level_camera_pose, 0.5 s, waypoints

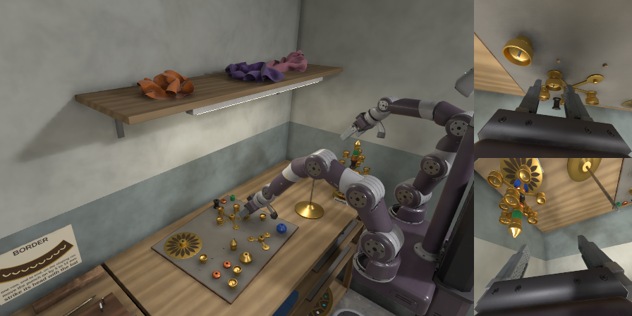R 538 465 1241, -34 79 51, -83 0 -55, 94. L 56 799 1088, -43 80 42, -70 0 -72, 45. Base. Camera 843, 1 43 90, 100 -2 0
R635616560466579551417500445094 L514700522457580542430500428045 B500500500

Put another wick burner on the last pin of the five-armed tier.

L507689511453580538437500423045
